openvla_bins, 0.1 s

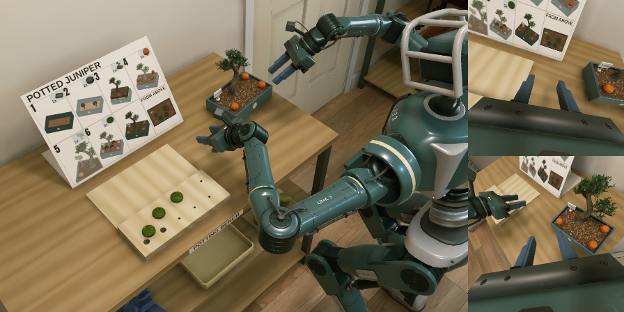R 123 -244 1475, -71 58 40, -21 -72 66, 42. L -80 -63 1454, -64 -5 77, 65 -56 51, 45. Base. Camera 1957, 0 -67 -74

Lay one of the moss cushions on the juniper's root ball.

128 128 128 128 128 128 97 128 128 128 128 128 128 105 129 137 130
